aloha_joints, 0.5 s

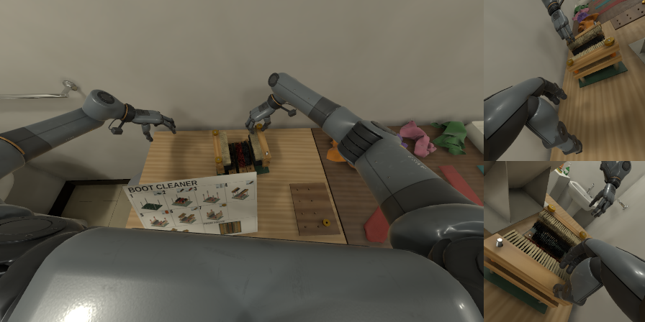R joints 62 23 -56 51 99 -71 -77, 626 -34 159, 1 -1 -100, -24 97 -1, 32, tips 18 24 123, 26 73 125, 6 73 125, -13 40 67. L joints 30 79 -54 75 -49 48 102, 541 381 192, 0 -1 -100, -58 82 -1, 82, tips 17 2 124, 28 -96 125, 6 -96 125, -13 -41 66. Torso joints 785. Base. Head 4 60. Camera 113 7 743, 50 3 -87, 7 -100 0
[0.517, 1.382, -0.939, 1.307, -0.864, 0.840, 1.773, 0.85, 0.017, 0.002, 0.124, 0.028, -0.096, 0.125, 0.006, -0.096, 0.125, -0.013, -0.041, 0.066, 1.076, 0.401, -0.980, 0.893, 1.729, -1.247, -1.343, 0.34, 0.018, 0.024, 0.123, 0.026, 0.073, 0.125, 0.006, 0.073, 0.125, -0.013, 0.040, 0.067, 0.785, 0.000, 0.000, 0.000, 0.070, 1.048]

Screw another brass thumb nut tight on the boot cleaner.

[0.511, 1.392, -0.937, 1.319, -0.862, 0.836, 1.774, 0.86, 0.017, 0.003, 0.124, 0.028, -0.096, 0.125, 0.006, -0.096, 0.125, -0.013, -0.041, 0.066, 1.106, 0.361, -0.959, 0.769, 1.748, -1.297, -1.441, 0.38, 0.016, 0.020, 0.123, 0.025, 0.073, 0.125, 0.006, 0.072, 0.125, -0.013, 0.040, 0.067, 0.785, 0.000, 0.000, -0.003, 0.070, 1.048]
